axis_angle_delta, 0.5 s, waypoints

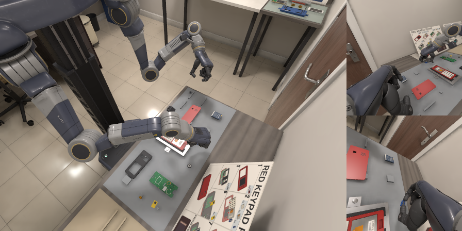R 574 48 44, 12 -5 -99, 59 81 3, 4, tips 17 33 107, 18 59 108, 7 44 65, -10 41 58, -22 41 53. L 410 296 137, 8 -53 -85, -96 19 -20, 27, tips 16 -18 107, 16 -76 107, 6 -43 74, -10 -41 66, -21 -40 60. Base. Camera 685 -276 736, -34 45 -82, 81 58 -2

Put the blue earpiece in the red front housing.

right position: -3.4 -1.8 0.3; rotation: 0.01 -0.13 0.99 21.1; gripper: 0.0; thumb: 0.0 0.6 -0.3; index: 0.1 -0.6 -0.3; middle: 0.0 0.1 -0.2; ring: -0.1 0.3 -0.2; little: 0.0 0.0 -0.1
left position: 0.0 0.0 0.0; gripper: 2.7; thumb: 0.0 0.0 0.0; index: 0.0 0.0 0.0; middle: 0.0 0.0 0.0; little: 0.0 0.0 -0.1
base: 0.0 0.0 0.0
